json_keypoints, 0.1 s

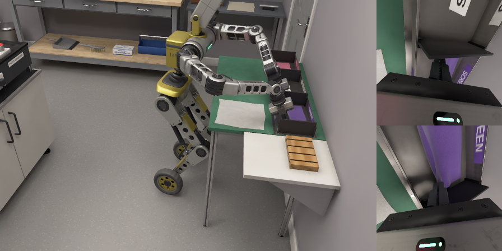R 614 -251 42, 49 10 -87, 85 18 50, 2. L 571 -56 41, 48 10 -87, 85 19 49, 3. Base. Camera 590 -1752 1002, -26 77 -58, 94 34 4
{"right": {"points": [555.8, -263.3, 146.6, 604.6, -252.9, 36.9, 623.5, -248.8, 48.0]}, "left": {"points": [513.1, -68.5, 145.7, 580.7, -53.9, 46.9, 561.3, -58.1, 35.7]}, "base": [0.0, 0.0, 0.000]}

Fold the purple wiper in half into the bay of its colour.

{"right": {"points": [547.6, -265.2, 139.1, 594.0, -255.1, 28.4, 611.3, -251.4, 37.8]}, "left": {"points": [504.1, -70.1, 138.5, 570.8, -55.6, 38.9, 548.3, -60.5, 26.6]}, "base": [-0.1, 0.0, 0.000]}
